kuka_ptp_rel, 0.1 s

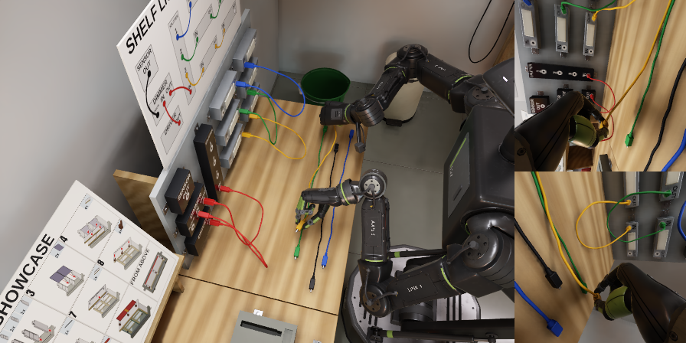R joints 66 55 -76 130 26 -107 42, 435 -296 60, 4 -65 -76, 99 12 -6, 0, tips 10 37 123, 19 57 126, 7 45 63, -10 43 55, -22 42 51. L joints 30 7 -46 127 -30 -112 -4, 446 122 84, 32 61 -72, -94 32 -14, 1, tips 15 -36 124, 16 -57 126, 7 -45 62, -10 -43 55, -22 -42 51. Torso joints 347. Base. Camera 365 675 1066, 20 -56 -80, -96 -28 -5

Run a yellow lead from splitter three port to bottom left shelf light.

R: PTP_REL {A1 -0.47, A2 -1.45, A3 -0.69, A4 0.91, A5 -1.03, A6 1.26, A7 -0.99}
R: SET_thumb({thumb_x 0.2, thumb_y -4.6, thumb_z 2.4})
R: SET_index({index_x -1.3, index_y 4.6, index_z 2.9})
L: PTP_REL {A1 1.09, A2 0.28, A3 2.56, A4 1.70, A5 4.31, A6 1.40, A7 -2.17}
L: GRIP(0.4)
L: SET_thumb({thumb_x -0.5, thumb_y 1.9, thumb_z 1.5})
L: SET_index({index_x -0.3, index_y -1.9, index_z 1.5})
